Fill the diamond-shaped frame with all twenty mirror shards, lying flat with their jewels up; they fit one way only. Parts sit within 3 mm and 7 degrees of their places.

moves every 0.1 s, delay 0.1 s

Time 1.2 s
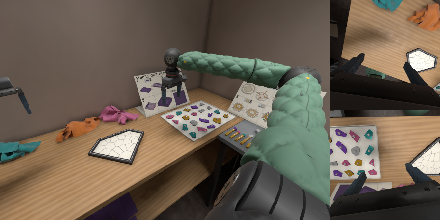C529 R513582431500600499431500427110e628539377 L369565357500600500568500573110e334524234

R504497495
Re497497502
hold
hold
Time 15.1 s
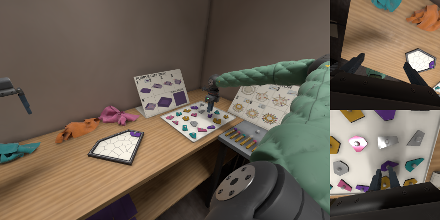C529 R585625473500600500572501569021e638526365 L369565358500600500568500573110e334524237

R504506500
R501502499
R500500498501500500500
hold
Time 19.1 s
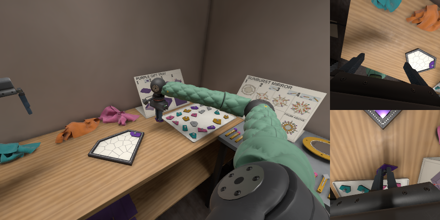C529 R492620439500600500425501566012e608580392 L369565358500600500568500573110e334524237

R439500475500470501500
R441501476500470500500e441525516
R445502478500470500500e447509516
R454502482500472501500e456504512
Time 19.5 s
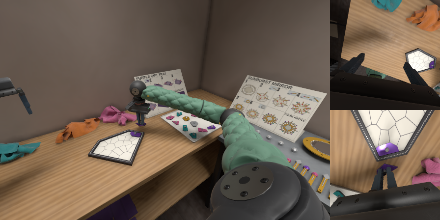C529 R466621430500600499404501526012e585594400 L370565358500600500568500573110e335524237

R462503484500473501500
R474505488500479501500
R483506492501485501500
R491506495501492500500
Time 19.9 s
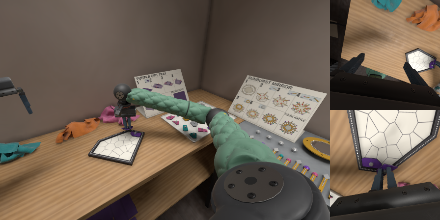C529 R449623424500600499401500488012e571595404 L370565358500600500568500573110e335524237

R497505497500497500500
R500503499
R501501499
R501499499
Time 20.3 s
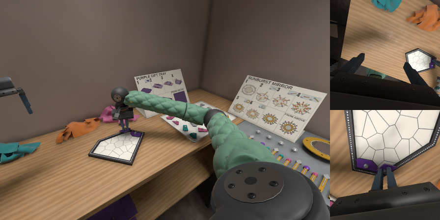C529 R447625423500600499402500481012e569597404 L370565358500600500568500573110e335524237

hold
hold
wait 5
R499504498
R499509497
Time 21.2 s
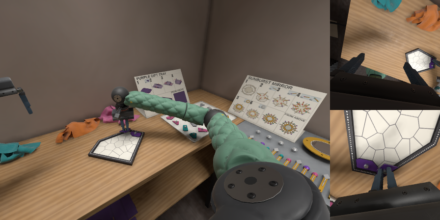C529 R447626423500600499402500481012e569597404 L370565358500600500568500573110e335524237

R499510497
R500507498
R501505500
R501503501
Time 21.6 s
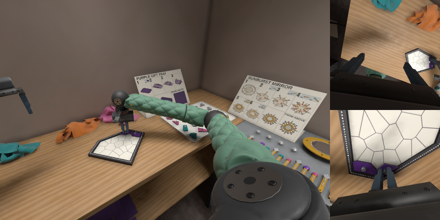C529 R447630422500600499402500481012e569598403 L370565358500600500568500573110e335524237

R501501500
hold
hold
R500499499500500500510
R500499499500500500509
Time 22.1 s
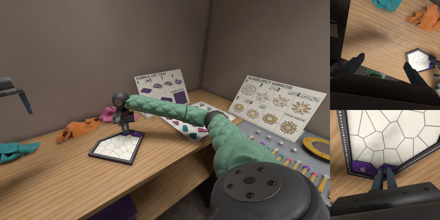C529 R447631423500600500402500481012e570598403 L370565358500600500568500573110e335524237

hold
hold
R500495498
R500490498
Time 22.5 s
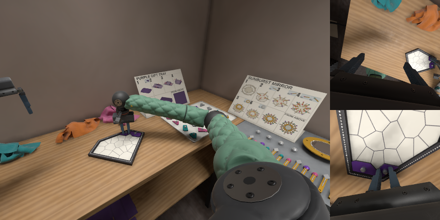C529 R447631423500600499402500481021e570598403 L370565358500600500568500573110e335524237

R505485500500501500500
R512482503500503500500
R524482506500505500500
R535485509500507500500
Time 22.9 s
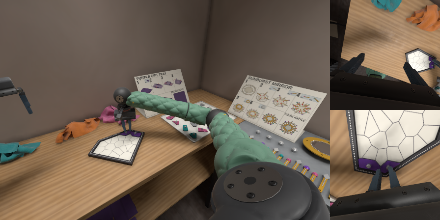C529 R450626424500600499401500484021e572596403 L370565358500600500568500573110e335524237

R547488513500509500500
R553491514500510500500
R556492515500510500500
R559493517500510499500
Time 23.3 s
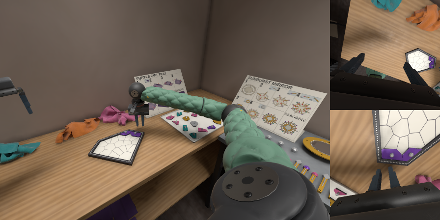C529 R470622429499600500400499497021e589588400 L370565358500600500568500573110e335524237

R561493517500510499500
R564494517500511500500
R563495517500510500500
R564495518500510500500
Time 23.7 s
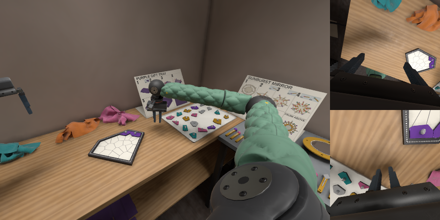C529 R497620437500600500401500513021e611573391 L370565358500600500568500573110e334524237

R560496517500510500500
R561496518500510500500
R562497517500510500500
R562498517500510500500
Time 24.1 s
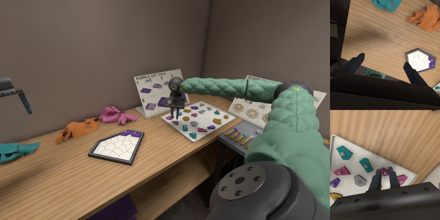C529 R523619445500600499404500527021e629552380 L369565358500600500568500573110e334524237

R562497517500511500500
R563498517500511499500e515473480
R562499517500510499500e512480483
R562499517500510500500e510481484
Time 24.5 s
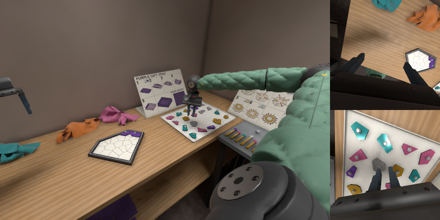C529 R549619452500600499409500542021e638534368 L369565358500600500568500573110e334524237

R564499518501510500500e508484486
R563500517501510500500
R563501517500510499500
R563501517500510499500
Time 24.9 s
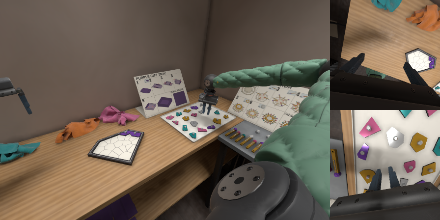C529 R576620460499600499416500555021e643525360 L369565358500600500568500573110e334524237

R560502517500510500500
R558503516501511500500
R552504514501510499500
R543505511500509499500
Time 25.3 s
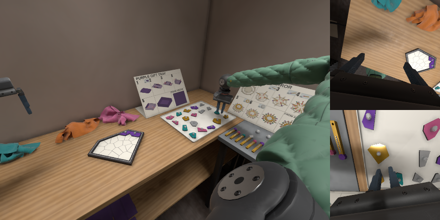C529 R601622467499600500426500567021e644521356 L369565358500600500568500573110e334524237

R532507508500508500500
R520509505501507500500
R511508502
R504505499500501499500
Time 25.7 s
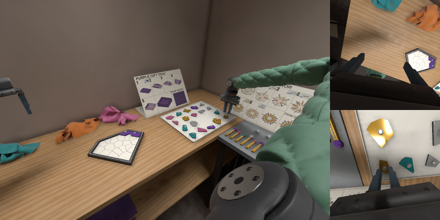C529 R613626470499600500434500575021e644522356 L369565358500600500568500573110e333525237

R501503499
hold
hold
hold
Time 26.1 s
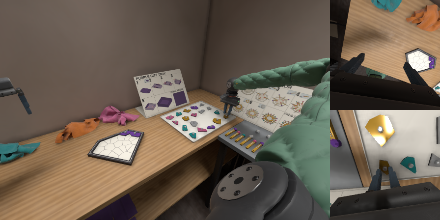C529 R614628470500600499434501575021e644523357 L369565358500600500568500573110e334525237

R500504498e499512506
R500509498
R500510499
R501507499
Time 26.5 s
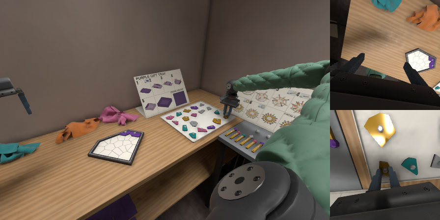C529 R614631470500600499434500575021e644524357 L369565358500600500568500573110e333525237

hold
hold
R499497499500500500480
R500498499
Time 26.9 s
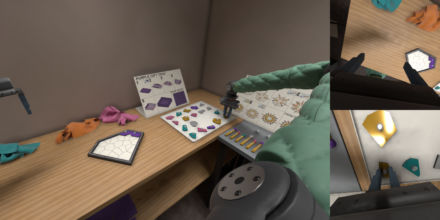C529 R614632470500600499434501575021e644525358 L369565358500600500568500573110e334525237

R500499499
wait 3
R500494498
R499489498500501500500
R493484496500506500500
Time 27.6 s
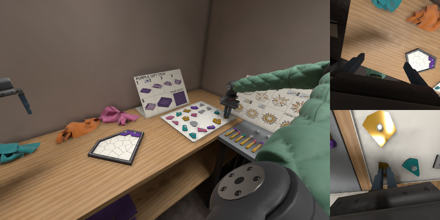C529 R614632470500600499434501575012e644525358 L369565358500600500568500573110e334525237

R484482493500511500500
R472483489501517500500
R462486485500523500500
R452488482500526500500
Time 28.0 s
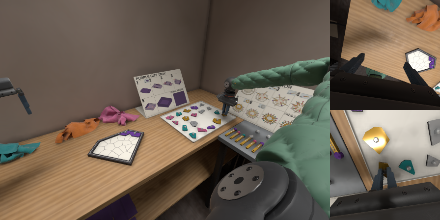C529 R607626468500600500446500584012e644521356 L369565358500600500568500573110e333525237

R447490481500528500500
R442491479500529501500
R441492478500528501500e493510513
R440493477500528500500
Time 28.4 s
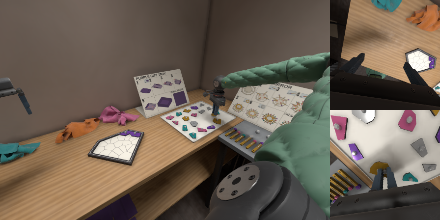C529 R585622461500600500484500599012e642518357 L369565358500600500568500573110e334525237

R439494478500529500500
R439495478500529501500
R441495478500528501500
R441496478500528500500
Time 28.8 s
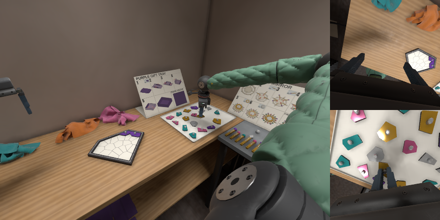C529 R559620452500600500525500597012e639522363 L369565358500600500568500573110e334524237

R440496477500529500500
R439497477500529500500
R440497478500528500500
R441498478500528500500
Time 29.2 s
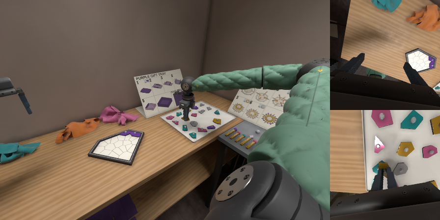C529 R534619443500600500563500578012e634533372 L369565358500600500568500573110e334524237

R440498478500529500500
R440498478500528500500e463580531
R439499477500529500500
R440498478500528500500
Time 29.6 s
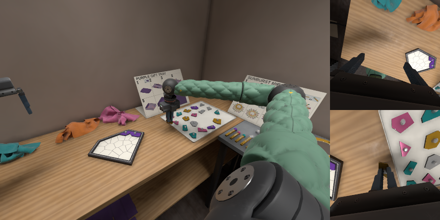C529 R508619435500600499589500545012e624561384 L369565358500600500568500573110e334524237

R440500477500528500500
R439500477500528500500
R440501477500529500500
R444502479500528500500e441531517
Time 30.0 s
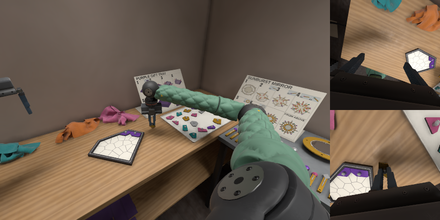C529 R482620426500600499600500505012e602587394 L369565358500600500568500573110e334524237

R447502479501528500500e445513517
R453502482501527500500e453507514
R462503485500525500500e461505511
R473505489500521501500e472500508
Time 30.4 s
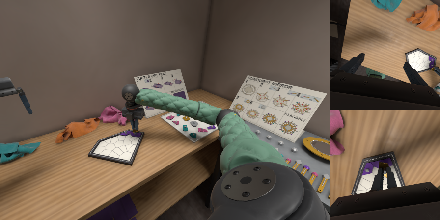C529 R460621418500600500594500465012e581595401 L370565358500600500568500573110e335524237

R482505493500515501500e482503504
R492505496500508501500e488505501
R498505498e493505500
R500503499
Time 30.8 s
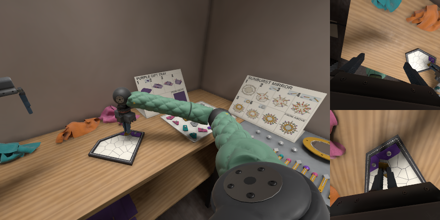C529 R451624415500600499583500445012e574595403 L370565358500600500568500573110e335524237

R500501499500500500500
hold
hold
hold
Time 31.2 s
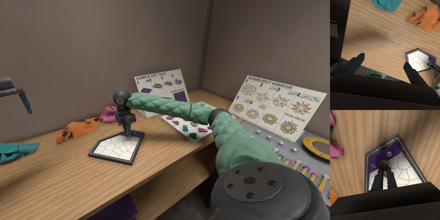C529 R451625415500600499583500444012e574595403 L370565358500600500568500573110e335524237

R500504498
R500509497
R500510497
R500508498
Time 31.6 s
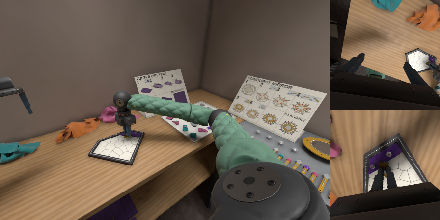C529 R451628415500600499583500444012e575596403 L370565358500600500568500573110e335524237

R501505499
R501503500
hold
R500499500
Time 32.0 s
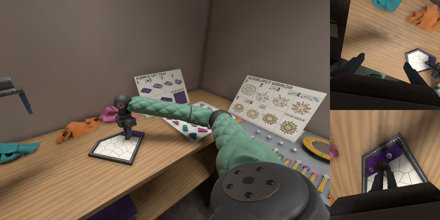C529 R451631415500600499583500444012e575597402 L370565358500600500568500573110e335524237

hold
hold
R500499499500500500510
R500499499500500500509
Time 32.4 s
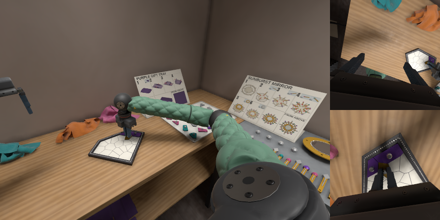C529 R451631415500600499583500444012e575597402 L370565358500600500568500573110e335524237

hold
hold
R500497498
R500492499
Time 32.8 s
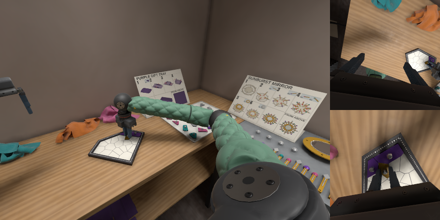C529 R451631415500600499583500444021e575597402 L370565358500600500568500573110e335524237

R501487500501499500500
R506483503501495500500
R512481508500491500500
R522482517500485500500
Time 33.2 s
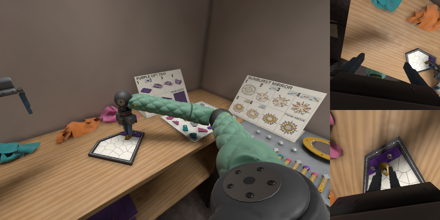C529 R453626417500600500586500449021e576595402 L370565358500600500568500573110e335524237

R531485525500480500500
R538487531500477500500
R541490533500476500500
R542493533500476500500
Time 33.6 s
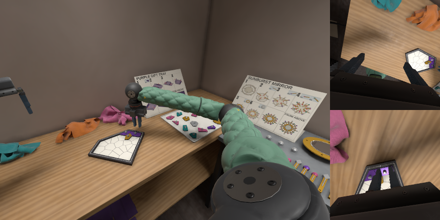C529 R466621428500600500597500476021e586588401 L370565358500600500568500573110e335524237

R541494533500476500500
R540495532500476500500
R541495533501475500500
R541497533501476500500
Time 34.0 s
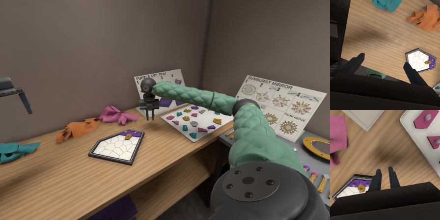C529 R484619442500600499599500511021e600579397 L370565358500600500568500573110e335524237

R541498533500476500500
R541498533500476500500
R541498534501475500500
R540500532501476500500
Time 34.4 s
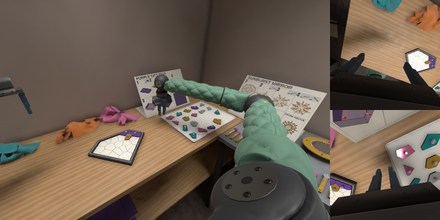C529 R502619457500600499589500546021e609572393 L370565358500600500568500573110e334524237

R541502532500476500500
R540503532500476500500
R540503532501476500500
R536505529501477500500
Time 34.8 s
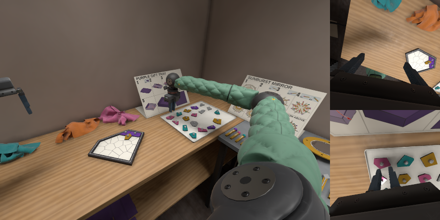C529 R519621471500600499567501574021e615568389 L369565358500600500568500573110e334524236

R530507523501479500500
R520510515501482500500
R511510508500487500500
R504508502500493500500
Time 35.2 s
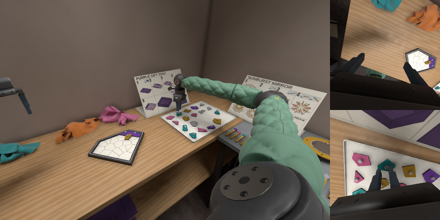C529 R530625480500600499543501590021e618566388 L369565358500600500568500573110e334524236

R501504500
R500501499
hold
hold
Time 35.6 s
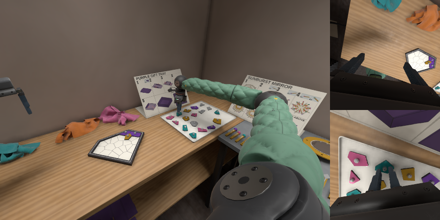C529 R530628481500600499539501592021e618566388 L369565358500600500568500573110e334524236

hold
hold
hold
R500498498
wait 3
R500504498
R500509498500499500500
R500510498
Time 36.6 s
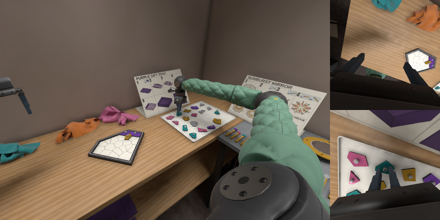C529 R530629480500600499539501592021e618567388 L369565358500600500568500573110e334524236

R500506499
R500502499
R501499499
R501498499501500500480
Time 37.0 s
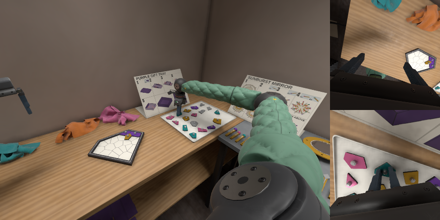C529 R530632480500600499539501592021e617567388 L369565358500600500568500573110e334524236

hold
hold
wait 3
R500493498
R499487498500501500500
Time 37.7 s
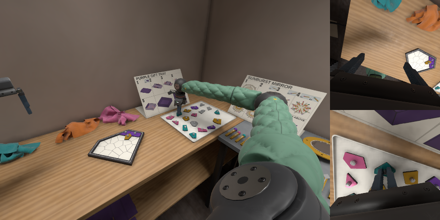C529 R530633480500600500539500592012e618567388 L369565358500600500568500573110e334524236

R494482494500505500500
R487481489500509500500
R476482480500515500500
R466484473500520500500
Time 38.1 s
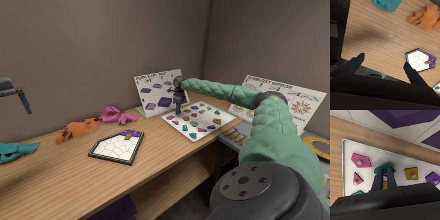C529 R528627478500600500545500589012e617567388 L369565358500600500568500573110e334524236

R459487468500523500500e483511510
R457489467500524500500
R455491465500524500500
R455493464499525500500
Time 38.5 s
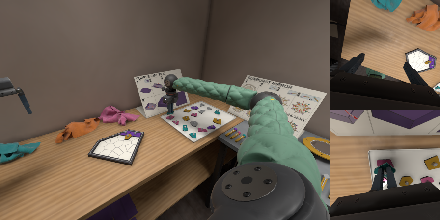C529 R511622466500600500571500570012e614569391 L369565358500600500568500573110e334524236

R456494465499524500500
R455495465500525500500
R454496464500525500500
R454496464500525500500
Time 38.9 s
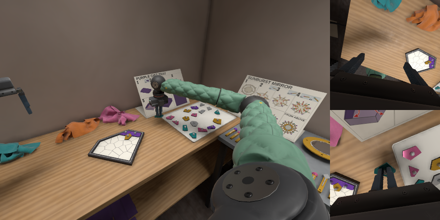C529 R492620452500600500591500541012e605575395 L369565358500600500568500573110e334524237

R455497464500524500500
R456498465500524500500
R456499465500524500500
R456500465500524500500
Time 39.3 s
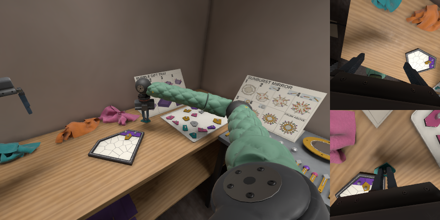C529 R472619437500600500600500505012e592584400 L370565358500600500568500573110e335524237

R454501464500525500500
R456501466500524500500
R459503467500524500500e459516506
R467504472500522500500e468504506
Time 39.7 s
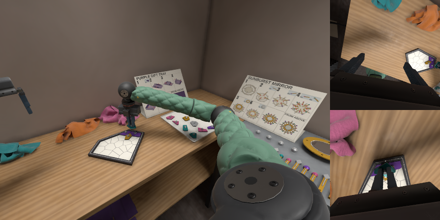C529 R453620423500600500595500470012e575593403 L370565358500600500568500573110e335524237

R476505480500518501500e476500505
R484506487500513501500
R493506494500507500500
R498506497
